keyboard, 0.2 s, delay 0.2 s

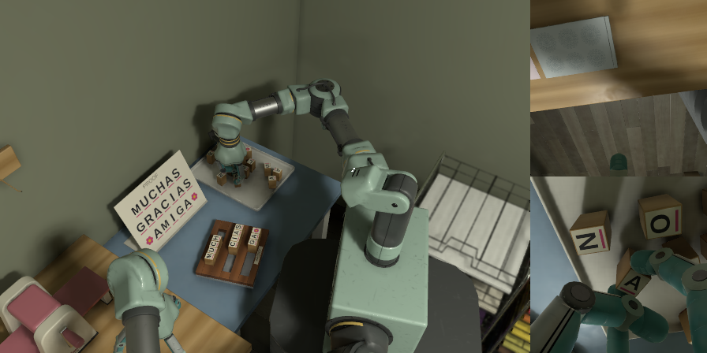R -104 1115 1038, 0 100 0, 98 0 20, 29, tips 0 27 106, 18 9 147, -17 9 147. L -203 913 412, 0 100 0, 23 0 97, 142, tips 0 82 147, 71 -41 147, -71 -41 147. Base. Camera 1161, 0 73 68, 100 0 0

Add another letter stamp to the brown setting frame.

R> r15 x15
